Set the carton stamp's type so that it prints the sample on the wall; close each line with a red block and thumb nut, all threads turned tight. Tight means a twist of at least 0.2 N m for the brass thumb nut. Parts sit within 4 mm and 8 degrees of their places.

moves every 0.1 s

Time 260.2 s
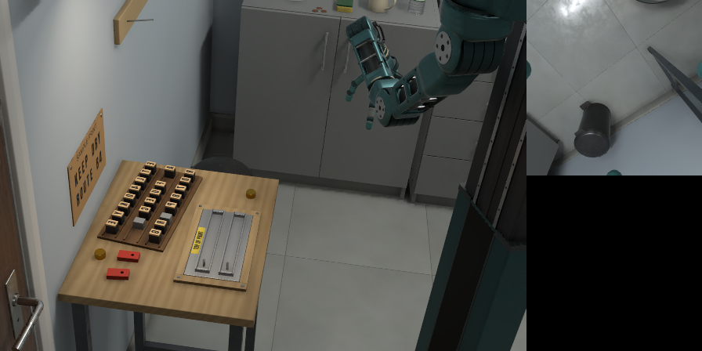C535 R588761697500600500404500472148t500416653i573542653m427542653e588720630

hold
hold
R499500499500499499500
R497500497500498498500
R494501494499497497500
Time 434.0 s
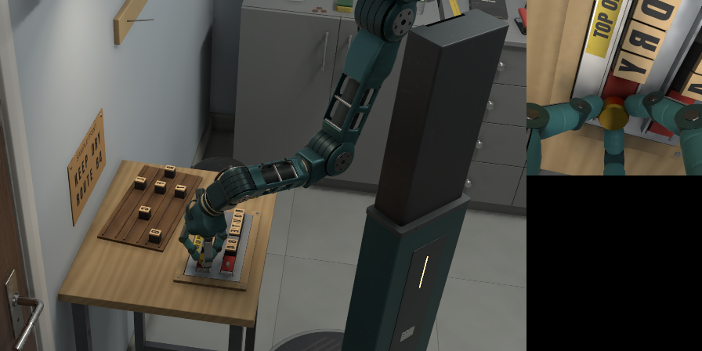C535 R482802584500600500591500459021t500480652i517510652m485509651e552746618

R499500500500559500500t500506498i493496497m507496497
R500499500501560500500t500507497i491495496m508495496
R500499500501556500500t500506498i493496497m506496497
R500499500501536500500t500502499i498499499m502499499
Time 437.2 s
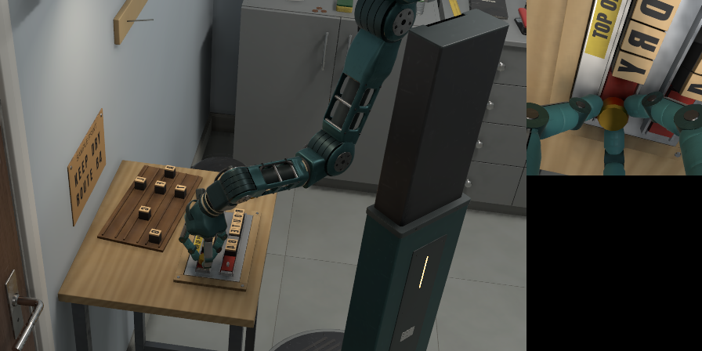C535 R482802584500600500595500468021t500480652i516509652m484509651e552746618

R499499499500559500500i491495496m509495496
R499499500500560500500
R499499500501556500500t500505498i493496497m506496497
R500498500501535500500t500502499i498499499m502499499
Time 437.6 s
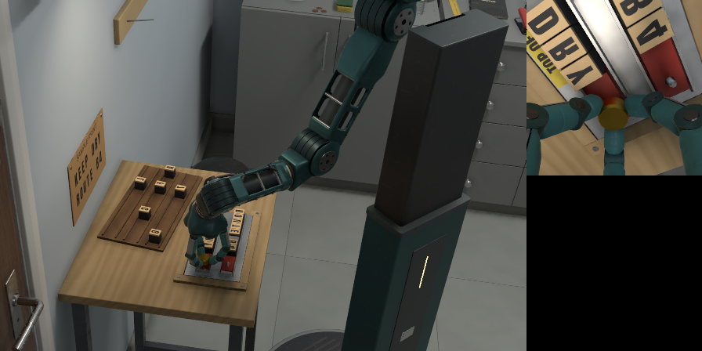C535 R482802584499600500533500406021t500480652i516509652m485509652e541740609

R500498500501509499500t500499500i501500500m499500500
R500498500500479499500t500499500i501501500m499501500
R500498501500455499500t500498500i501501500m498501500
R501499501500443500500
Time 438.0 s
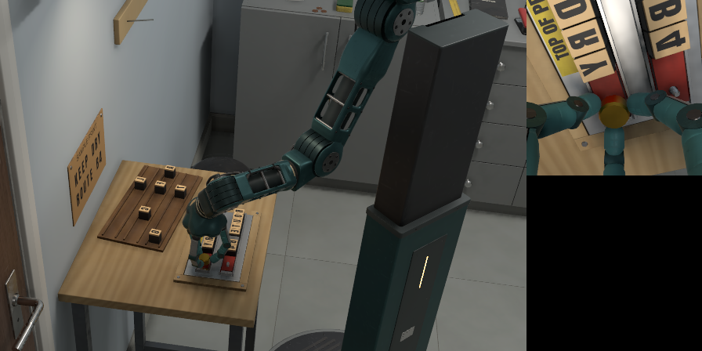C535 R481801584500600500558500419025t500478652i519511653m483510652e543741610

R501500501500441500500t500499501m501500501
R501501501500440500500t500502499i496497498m503498499
R500502500500444501500t500506498i492495496m508496497
R499501500499465501500t500509497i489493495m510494495
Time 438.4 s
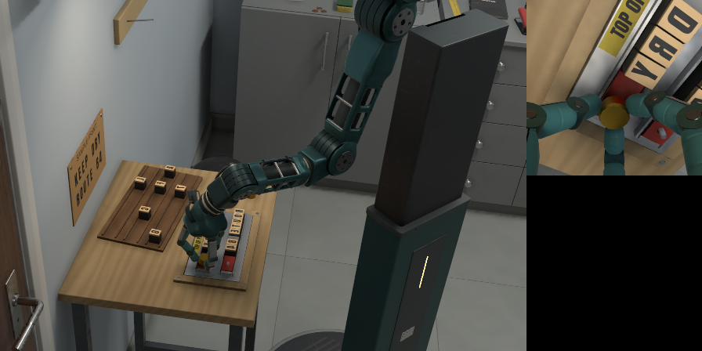C535 R482802584500600500600500496022t500479651i517510652m485509651e553746620

R499500500499487501500
Rt500504498i491495496m507496496
Rt500504498i490494495m508496496
R499500501500504500500t500505498i489494495m508495496
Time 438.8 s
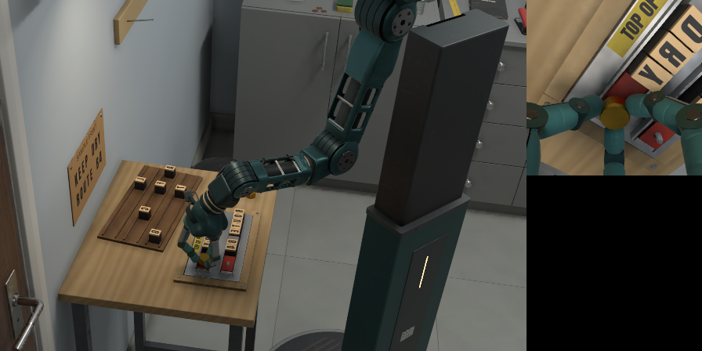C535 R482802584499600500600501500021t500480651i517510652m485509651e554747621

R500500501500523499500
R500500501500545499500
R500500501501557500500t500504498i492496496m507497496
R500500501501560500500i493496497m506497497
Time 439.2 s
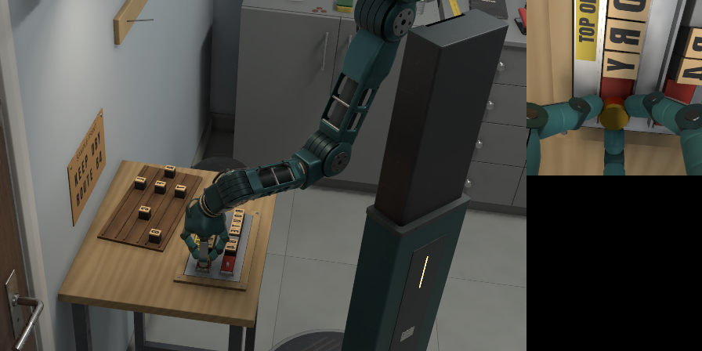C535 R482802584500600500581500441021t500480651i517510651m485509651e549745616

R500500500500560500500i492496496m507496496
R500500501500556500500i494497497m506497497
R500499501501535500500t500501499i498499499m502499499
R501498501501509499500t500499500i501500500m499500500
